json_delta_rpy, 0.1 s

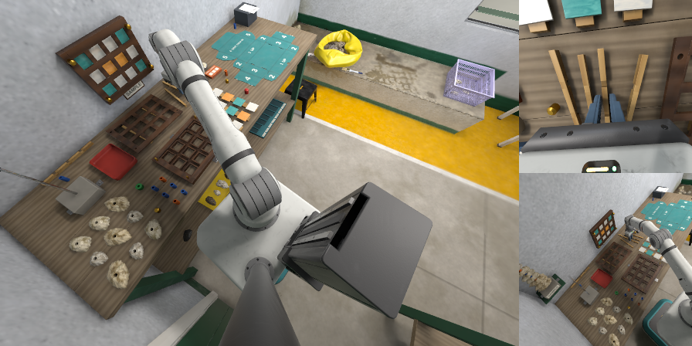R 758 -237 841, 0 1 -100, -15 99 1, 15. Base. Camera -38 104 1486, 26 -32 -91, -77 -63 0

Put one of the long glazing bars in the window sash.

{"arm": {"grip": 0.00}}
